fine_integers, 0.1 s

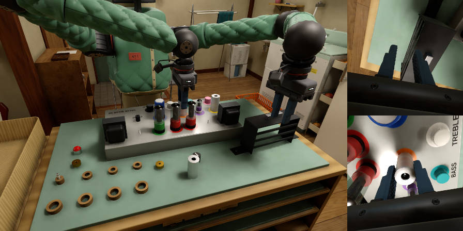R 646 76 110, -1 0 -100, -100 0 1, 30. L 875 298 156, 1 0 -100, -98 -18 -1, 28. Base. Camera 1303 -129 470, -83 22 -51, 25 97 0
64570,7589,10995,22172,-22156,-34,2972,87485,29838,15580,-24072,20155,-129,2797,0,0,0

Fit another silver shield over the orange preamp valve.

64503,7553,9719,22163,-22144,-47,1644,87427,29832,15630,-24075,20159,-115,2797,0,6,-1
